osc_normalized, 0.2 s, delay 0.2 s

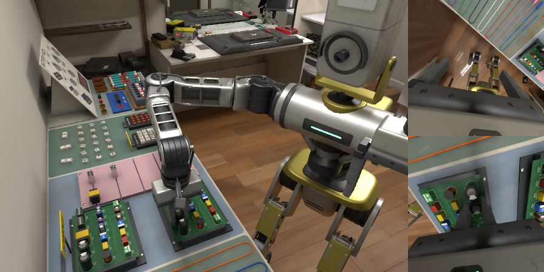R 407 -218 42, 0 0 -100, 91 -42 0, 23. L 361 180 327, 0 0 -100, 0 -100 0, 110. Base. Camera 742 162 639, -62 -54 -57, -66 75 0

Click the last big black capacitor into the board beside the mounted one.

[-0.004, -0.004, 0.000, -0.007, 0.008, -0.001, 0.30, 0.000, 0.000, 0.000, 0.000, 0.000, 0.000, -1.00, 0.000, 0.000, 0.000]
